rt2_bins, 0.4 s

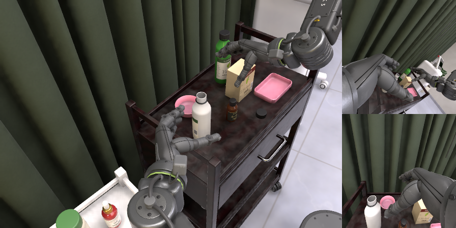R 545 -25 945, 53 39 -75, 79 -55 27, 81, tips 12 -10 103, 18 88 105, 3 89 105, -11 90 102, -23 86 87. L 489 226 1013, -26 -95 -18, -97 26 -1, 80, tips 13 7 104, 18 -86 105, 4 -86 105, -11 -86 102, -23 -84 88. Camera 296 541 1440, 42 -53 -73, -83 -55 -8

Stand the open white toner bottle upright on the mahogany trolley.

1 128 128 128 128 128 128 0 128 128 128 128 128 128 128 128 128 128 128 128 128 128 128 128 128 128 128 128 128 2 128 128 128 128 128 128 128 128 128 128 128 128 128 128 128
